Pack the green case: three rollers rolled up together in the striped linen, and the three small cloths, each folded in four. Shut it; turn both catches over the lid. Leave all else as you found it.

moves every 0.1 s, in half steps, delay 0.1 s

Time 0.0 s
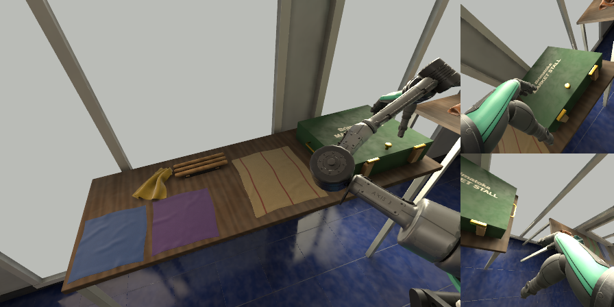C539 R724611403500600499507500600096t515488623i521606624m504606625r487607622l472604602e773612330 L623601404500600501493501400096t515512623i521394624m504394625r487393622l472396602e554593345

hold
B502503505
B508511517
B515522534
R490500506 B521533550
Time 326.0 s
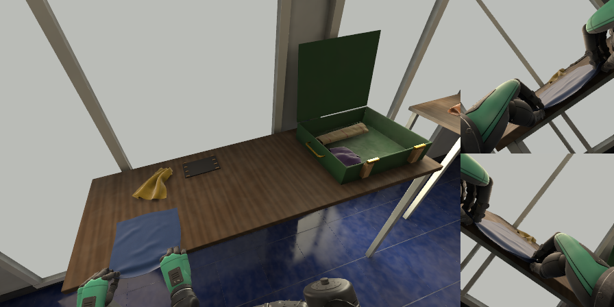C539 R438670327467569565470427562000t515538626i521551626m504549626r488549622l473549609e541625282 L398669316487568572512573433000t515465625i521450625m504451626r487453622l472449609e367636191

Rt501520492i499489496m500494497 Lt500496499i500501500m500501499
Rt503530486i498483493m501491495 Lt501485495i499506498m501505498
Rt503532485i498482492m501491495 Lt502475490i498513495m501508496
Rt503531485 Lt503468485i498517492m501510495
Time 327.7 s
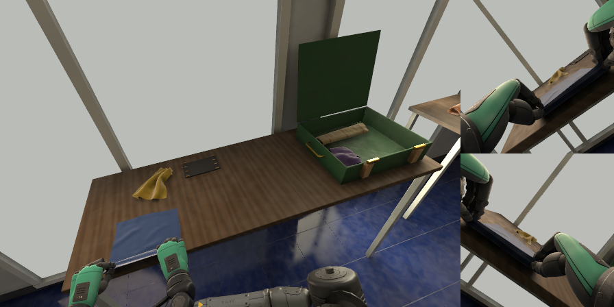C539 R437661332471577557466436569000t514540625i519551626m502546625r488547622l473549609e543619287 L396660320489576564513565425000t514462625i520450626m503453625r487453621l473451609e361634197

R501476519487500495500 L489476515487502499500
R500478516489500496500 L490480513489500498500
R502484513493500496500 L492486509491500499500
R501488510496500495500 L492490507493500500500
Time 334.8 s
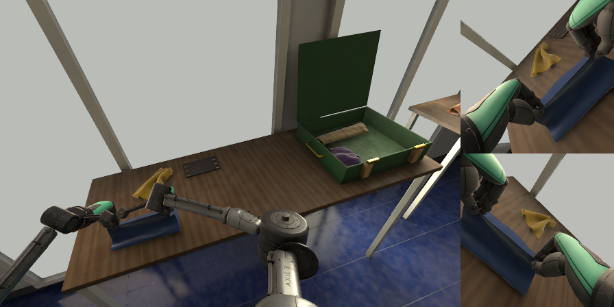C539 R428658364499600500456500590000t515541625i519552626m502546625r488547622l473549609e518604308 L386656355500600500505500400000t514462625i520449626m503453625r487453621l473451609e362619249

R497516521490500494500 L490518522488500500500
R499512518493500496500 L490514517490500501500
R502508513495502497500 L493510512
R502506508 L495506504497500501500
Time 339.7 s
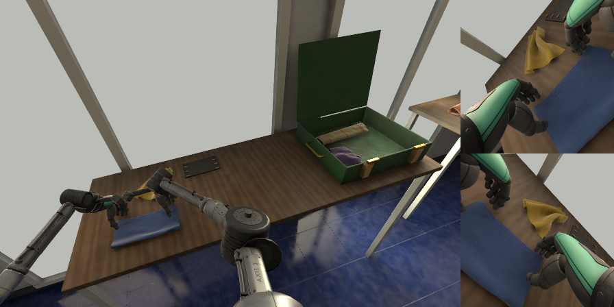C539 R425666374507599484456517588050t515514624i521580626m504579625r488580622l473582609e500602309 L383664365501599483505483402050t515486624i521421625m504420625r488420622l472418609e373610264

hold
R498486499502496501500t500497500i500502500m500503500r500503500l500503500 L497490498t500503500i500497500m500498500r500497500l500497500
R496472495505490503500t500492500i500508500m500508500r500508500l500508500 L495478497t500508500i500492500m500493500r500492500l500493500
R493460492509482505500t500487500i500513500m500513500r500513500l501509499 L492464493m500493500
R493462489510476506500t500484500i500516500m500516500r500516500l501510497 L493458489
R489472487508472507500t500483499i500516499m500517500r500517499l500513494 L487460479502502501500l500499500e465498480
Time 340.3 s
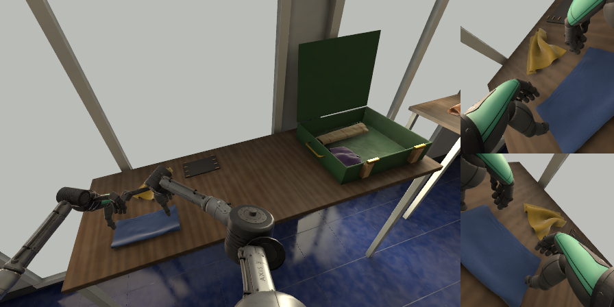C539 R424660373506599489448513584071t515504625i521590626m504590625r488591622l473591609e505602310 L382659364501599483505483402064t515493624i521414625m504414625r488413622l472411609e371610263

R487484486506470506500t500486498i500512498m500514500r500510499l499510495 L486466469504502500500
R485494487504468505500r500508500l499507496e511496502 L482478460507504500500
R483498486502468504500t500497499i500503499r500504500l499505497 L483486453508504498500
R483502486501468503500 L484492452508504498500
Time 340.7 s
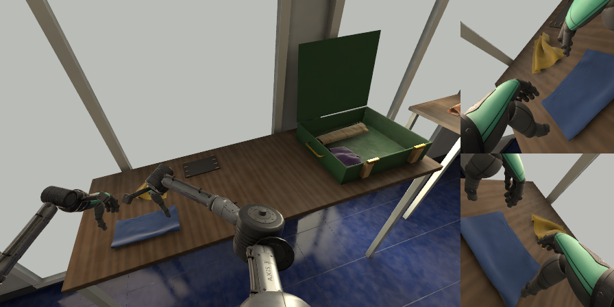C539 R421658371504600494431507572096t515488623i521605624m504606625r487606622l473599605e507601310 L378654357500599487503487401065t515494624i521413625m504413625r488413622l472410609e361613255

R486504485501470503500 L485492450510504499500
R485504487501470503500 L484492452510506499500
R485504487500468504500l499504498 L484492452509506501500
R483504486501468505500 L484492452508506498500
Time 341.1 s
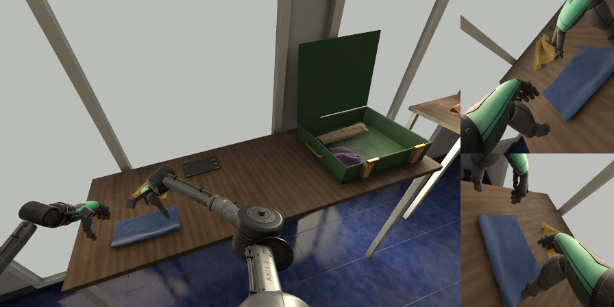C539 R418658368504600496417505555096t515488623i521606624m504606625r487607622l473601604e506602309 L375652348500600495499495400065t515494624i521413625m504413625r488413622l472410609e354616243

R485506487502470504500 L485494450508504498500
R483506486501470503500 L484494452510504499500
R484506484501468503500 L487492451509504501500
R486506485501468503500 L484492452509506501500
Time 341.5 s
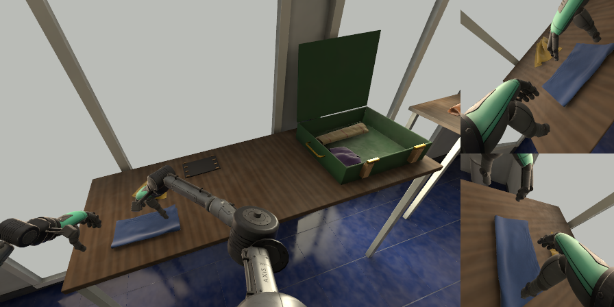C539 R415659365502600497407503536096t515488623i521606624m504606625r487607622l472604602e503603309 L372651338501600502496502400065t515494624i521413625m504413625r488413622l472410609e347617231

R485504487502468504500 L484494452508506498500
R485504487501470503500 L484494452510504499500
R485506487501470503500 L485494450510504499500
R483504486501470503500 L482492451510504499500
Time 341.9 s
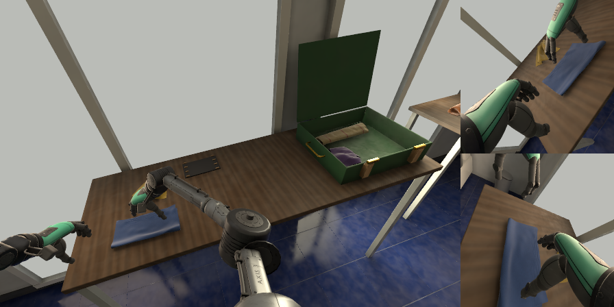C539 R412661362501600498401501514096t515488623i521606624m504606625r487607622l472604602e498604308 L369649329501600509493509401065t515494624i521413625m504413625r488413622l472410609e342614218

R485504487502468504500 L484492452508506498500
R486504488502472504500 L486494455507506500500
R488504489501476503500 L490496462507504500500
R492504491500482500500 L491496472
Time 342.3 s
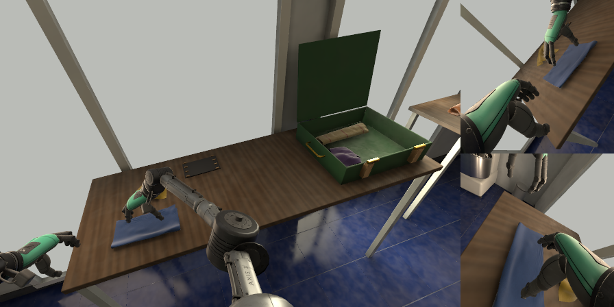C539 R409662360499600499400499496096t515488623i521606624m504606625r487607622l472604602e493603307 L366648321502599514490514402065t515494624i521413625m504413625r488413622l472410609e338610209

R494502494500486500500 L493496480503502499500
L495498488
R498500499
R500500500 L500500500
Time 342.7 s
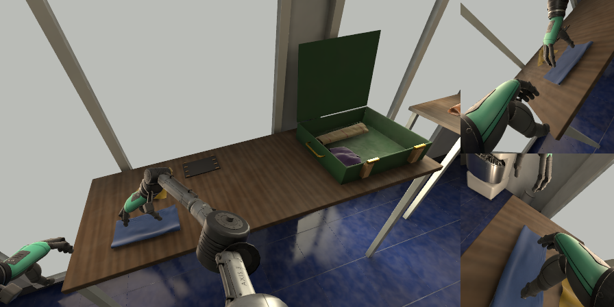C539 R407662359498600499401498486096t515488623i521606624m504606625r487607622l472604602e489602307 L365648316502599517488517402065t515494624i521413625m504413625r488413622l472410609e336605203

hold
hold
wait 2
R500504500
R500508500
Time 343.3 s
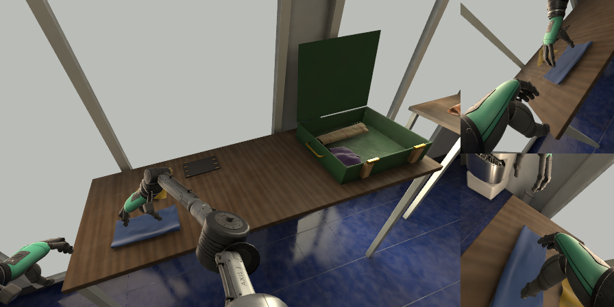C539 R407662359498600499401498486096t515488623i521606624m504606625r487607622l472604602e489603307 L365648316502599517488517402065t515494624i521413625m504413625r488413622l472410609e336605203

R500514500
R500518500
R500520500
R501520498
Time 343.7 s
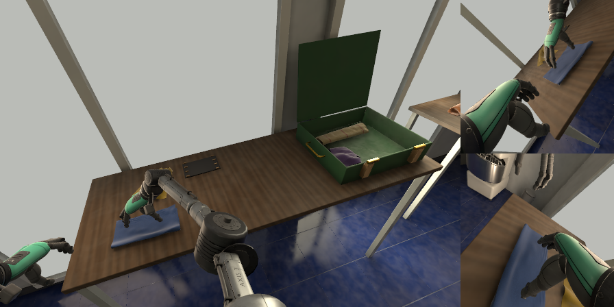C539 R407665359498600499401498486096t515488623i521606624m504606625r487607622l472604602e487603306 L365648316502599517488517402065t515494624i521413625m504413625r488413622l472410609e336605203

R501518498
R500516500
R500510500
R500508500
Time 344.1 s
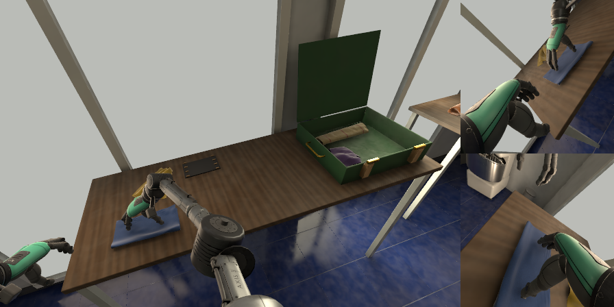C539 R407669359498600499401498486096t515488623i521606624m504606625r487607622l472604602e486604305 L365648316502599517488517402065t515494624i521413625m504413625r488413622l472410609e336605203

hold
hold
hold
hold
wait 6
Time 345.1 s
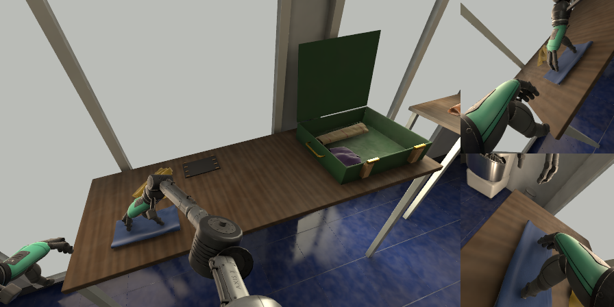C539 R407670359498600499401498486096t515488623i521606624m504606625r487607622l472604602e485604305 L365648316502599517488517402065t515494624i521413625m504413625r488413622l472410609e336605203

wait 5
R500502500
R500504500
R500504500
hold
hold
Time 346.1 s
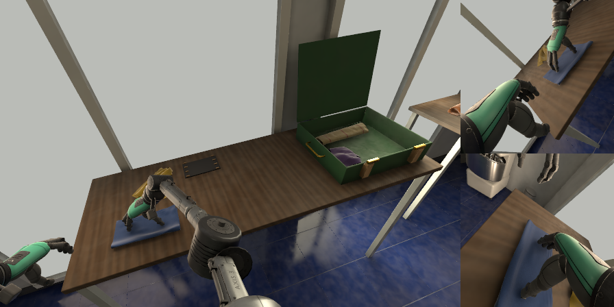C539 R407670359498600499401498486096t515487623i521606624m504606625r487607622l472604602e485604305 L365648316502599517488517402065t515494624i521413625m504413625r488413622l472410609e336605203

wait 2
R503500499500504500500m501500500
R505500499500510500500
R509502496500516500500t501501500
R510502494500520500500e552512507
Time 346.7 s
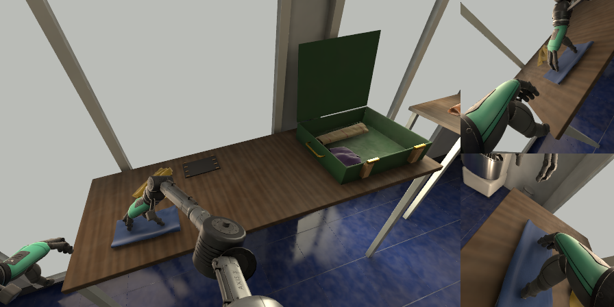C539 R408670358499600500400499492096t515488623i521606624m505607625r487607622l472604602e489606305 L365648316502599517488517402065t515494624i521413625m504413625r488413622l472410609e336605203

R511500493500524500500
R511500493499524502500m499499500
R511500493499524502500
R510500494500524500500t501501500
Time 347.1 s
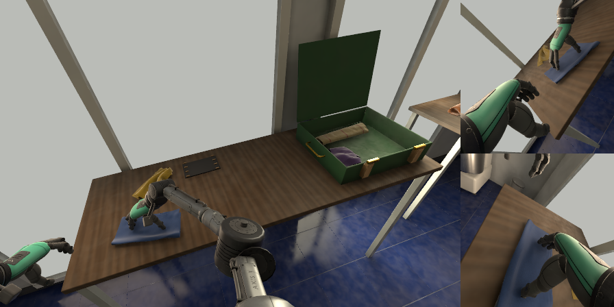C539 R410670357498600500400498508096t515488623i521606624m504607625r487607622l472604602e499608306 L365648316502599517488517402065t515494624i521413625m504413625r488413622l472410609e336606203

R510500494500524500500
R510500494500524500500t501502500
R511500493500524500500t500503500
R511500493500524500500
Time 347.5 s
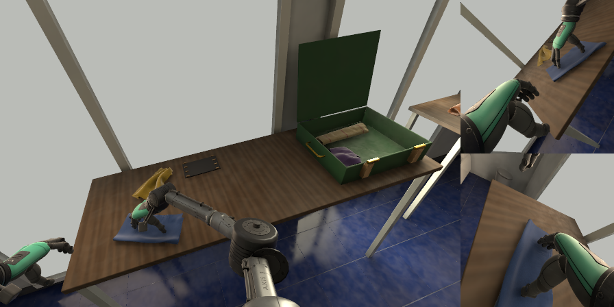C539 R412670356498600500403498523096t516490623i521606624m504607625r487607622l472604602e504609306 L365648316502599517488517402065t515494624i521413625m504413625r488413622l472410609e336606203

R511500493500524500500
R510500494500524500500t501501501
R508500493500524500500
R510500494500524500500
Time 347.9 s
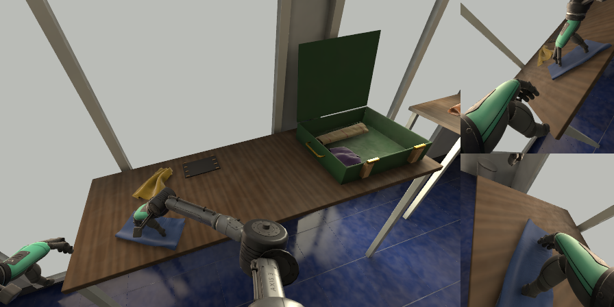C539 R414670355498600501409498541096t515492623i521606624m504607625r487607622l472604602e511610306 L365648316502599517488517402065t515494624i521413625m504413625r488413622l472410609e336605203

R511500493500524500500
R511502493500524500500t501499499
R511502493500522500500t501499499
R508500493500522500500
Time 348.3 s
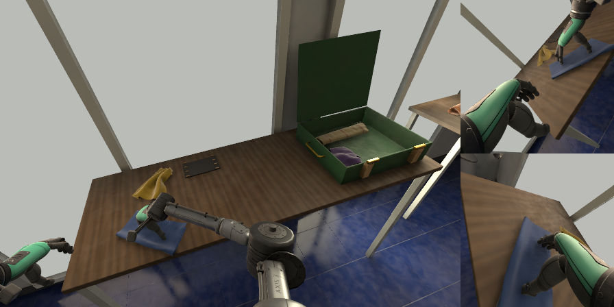C539 R416670353498600501416498554096t516493623i521606624m504606625r487607622l472604602e513611305 L365648316502599517488517402065t515494624i521413625m504413625r488413622l472410609e336606203

R510500494500524500500t501500500
R510500494500524500500t500500501
R511500493500524500500
R511500493500524500500
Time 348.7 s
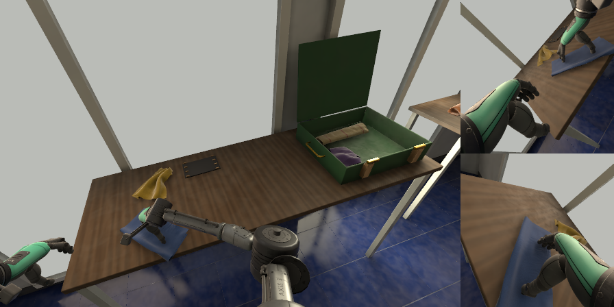C539 R418670352498600501427498568096t516493624i521606624m504606625r487607622l472604602e516613303 L365648316502599517488517402065t515494624i521413625m504413625r488413622l472410609e336606203

R509502492500524500500
R510502494500524500500t500499499
R508502493500524500500
R508502493500524500500e499504497
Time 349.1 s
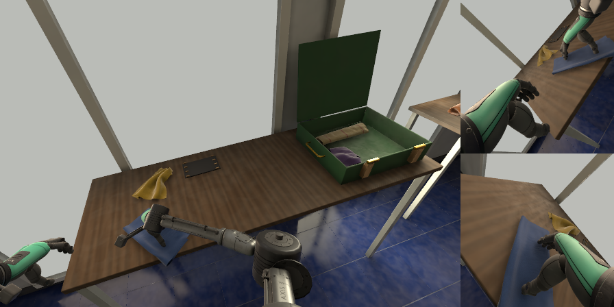C539 R420670351498600501440498580096t515493623i521606624m504606625r487607622l472604602e516615302 L365648316502599517488517402065t515494624i521413625m504413625r488413622l472410609e336606203

R508502493500522500500t501500500
R511500497501522498500
R509502496501524498500
R509502496500524500500
